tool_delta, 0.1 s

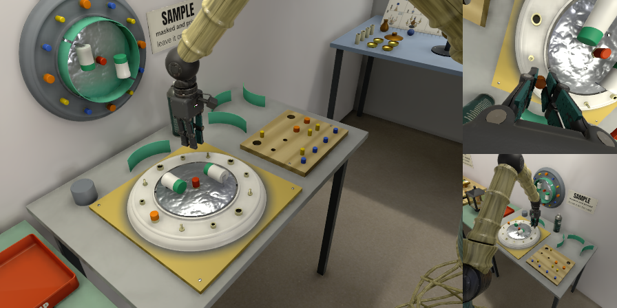R -131 595 889, 2 100 -1, -52 0 -86, 18. Base. Camera 691, -2 59 81, 100 3 0

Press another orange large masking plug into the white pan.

R469543506500499500482 B500500500
